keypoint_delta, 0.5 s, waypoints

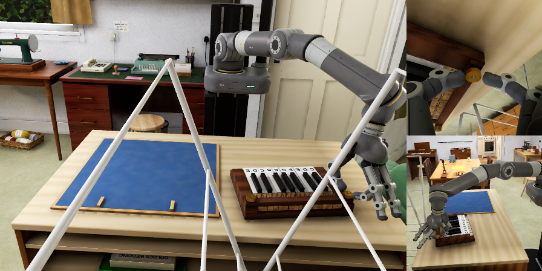R 415 505 749, -16 98 -15, 48 -5 -87, 25, tips 0 -25 158, 30 116 164, 0 23 160, -30 116 164. Base. Camera 570, 1 42 91, 100 -3 0

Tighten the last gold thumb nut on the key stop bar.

R487499508502500468546500501t500500500i500507494m500500500r500510492 B500500500
